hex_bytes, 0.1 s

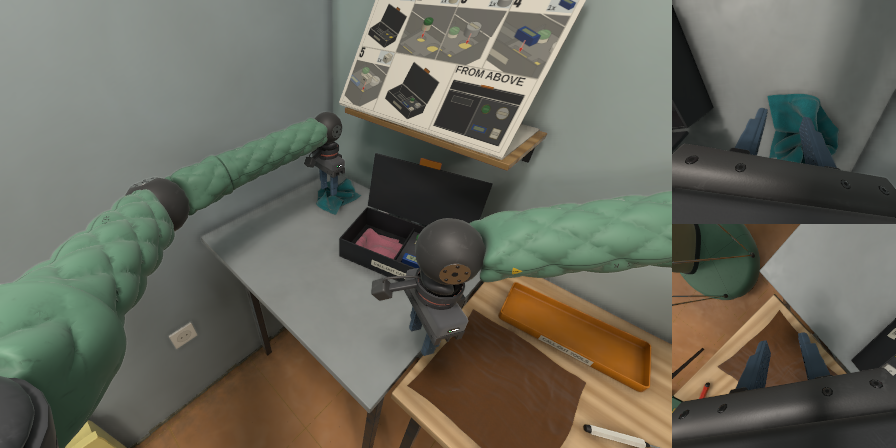R 150 504 301, 0 100 0, -26 0 97, 37. L -25 575 886, 1 100 0, -63 0 78, 42. Base. Head 20 39. Camera 676, 0 64 77, 100 0 0

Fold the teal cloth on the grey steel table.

800800800800800800A9B7ED7F884D8008008009D8800800800800800
